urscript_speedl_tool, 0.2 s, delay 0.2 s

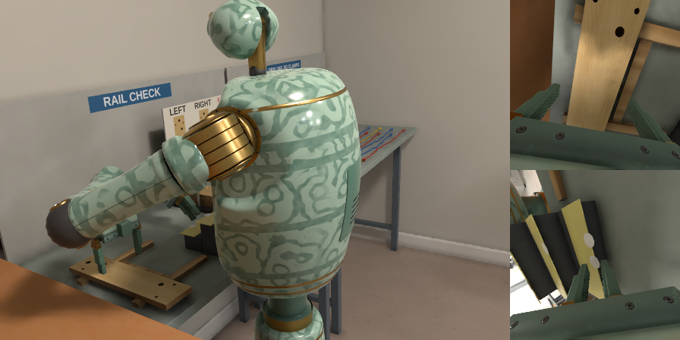R -234 552 1360, 61 69 -39, -58 72 38, 20. L -388 543 1057, 0 100 0, 56 0 83, 110. Base. Camera 623, -2 29 96, 100 6 0

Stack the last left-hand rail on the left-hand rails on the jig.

speedl(in_tool([-0.001, -0.009, 0.028, 0.00, 0.00, 0.00]), a=5) # right
rq_move(209) # right
speedl(in_tool([-0.003, -0.001, 0.067, 0.00, 0.00, 0.00]), a=5) # left
rq_move(1) # left
set_base([0.000, 0.000, 0.00])
